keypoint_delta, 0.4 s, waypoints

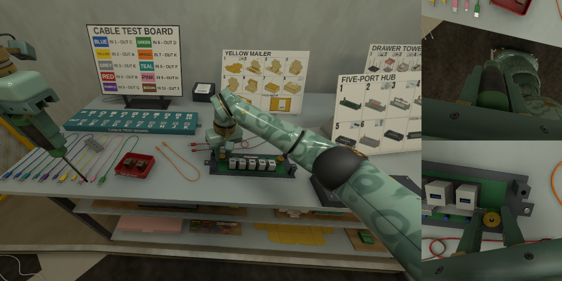R 42 430 385, 0 100 0, -95 0 -31, 28. L -307 203 222, 0 100 0, 100 0 -7, 29. Base. Camera 467, 0 68 74, 100 0 0

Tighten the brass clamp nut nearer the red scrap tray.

R500491500500500500500500501 L500500500490499501510499499 B500500500
